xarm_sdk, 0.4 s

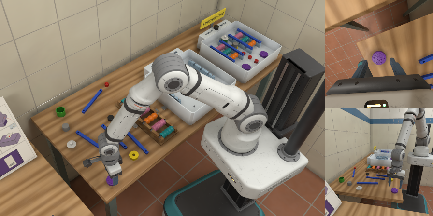R 551 -168 49, 0 0 -100, -3 -100 0, 66. Base. Camera 796 485 1255, -38 -54 -75, -85 51 7
arm.set_servo_cartesian([550.7, -168.2, 49.4, -179.9, 0.2, -1.6])
arm.set_gripper_position(507)
base.move(0.0, 0.0, 0.0)

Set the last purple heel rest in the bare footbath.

arm.set_servo_cartesian([550.4, -167.8, 42.6, -179.9, 0.2, -1.6])
base.move(0.1, 0.0, 0.0)
